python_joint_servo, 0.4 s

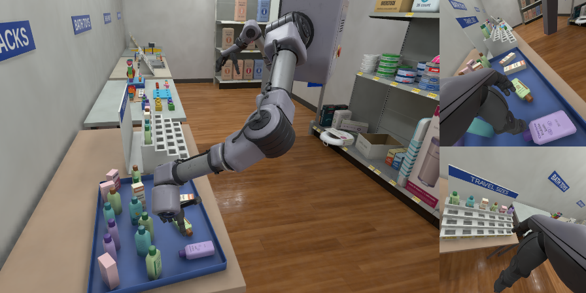R joints 24 37 132 -142 110 -155, 432 -248 468, 0 0 -100, 100 0 0, 96, tips 15 -12 123, 26 105 124, 5 106 125, -16 106 122, -40 102 103. L joints -27 57 84 107 -52 -72, 245 490 109, -15 -17 -97, -74 67 -1, 63, tips 15 -8 124, 24 -87 126, 5 -86 125, -11 -40 66, -27 -38 60. Torso joints 756. Base. Camera -162 1063 742, 39 -81 -44, -90 -44 3
right.servo_j([0.411, 0.645, 2.298, -2.470, 1.921, -2.703])
right.gripper.move(0.096)
right.move_thumb(0.015, -0.012, 0.123)
right.move_index(0.026, 0.105, 0.124)
right.move_middle(0.005, 0.106, 0.125)
right.move_ring(-0.016, 0.106, 0.122)
right.move_little(-0.040, 0.102, 0.103)
left.servo_j([-0.476, 0.994, 1.460, 1.872, -0.899, -1.254])
left.gripper.move(0.063)
left.move_thumb(0.015, -0.008, 0.124)
left.move_index(0.024, -0.087, 0.126)
left.move_middle(0.005, -0.086, 0.125)
left.move_ring(-0.011, -0.040, 0.066)
left.move_little(-0.027, -0.038, 0.060)
torso.move(0.756)
base.move(0.000, 0.000, 0.000)

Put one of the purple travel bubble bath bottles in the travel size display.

left.servo_j([-0.363, 0.849, 1.206, 1.806, -1.084, -1.499])
left.gripper.move(0.064)
left.move_thumb(0.015, -0.007, 0.124)
left.move_index(0.024, -0.086, 0.125)
left.move_little(-0.027, -0.038, 0.059)
